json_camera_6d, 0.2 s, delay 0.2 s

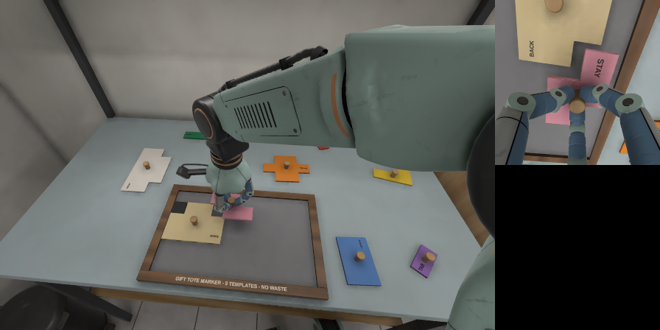R -40 88 543, -1 67 74, 44 -67 60, 9, tips 0 -12 146, 10 6 146, -12 7 146. Base. Camera 528, 0 -68 -73
{"arm": {"position": [-0.040, 0.088, 0.543], "rotation": [-0.897, -0.335, 0.289, 0.442, -0.665, 0.601], "gripper": 0.009, "thumb": [0.000, -0.012, 0.146], "index": [0.010, 0.006, 0.146], "middle": [-0.012, 0.007, 0.146]}, "base": [0.000, 0.000, 0.000]}

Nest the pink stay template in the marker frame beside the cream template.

{"arm": {"position": [-0.038, 0.111, 0.554], "rotation": [-0.897, -0.331, 0.292, 0.441, -0.661, 0.607], "gripper": 0.000, "thumb": [0.000, -0.004, 0.142], "index": [-0.002, -0.001, 0.139], "middle": [-0.001, 0.001, 0.140]}, "base": [0.000, 0.000, 0.000]}
